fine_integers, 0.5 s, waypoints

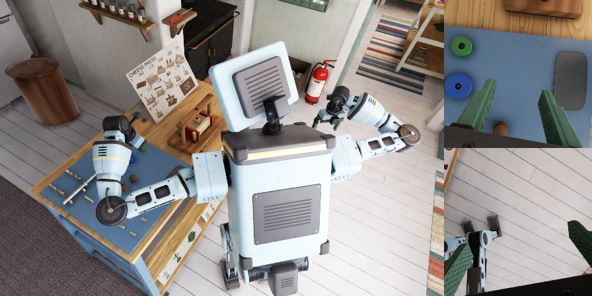R 326 -380 939, 1 0 -100, 1 -100 1, 110. L 326 484 975, 26 -31 -91, -76 -65 1, 50. Base. Camera -501 345 1892, 63 -16 -76, -20 -98 4
32571,-37972,93854,31365,137,135,11000,32613,48425,97474,26437,-12174,5562,4969,0,0,0

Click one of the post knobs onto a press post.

32595,-37973,93864,31356,136,132,11000,27507,55021,91892,25557,-12407,6747,4969,-3,4,0
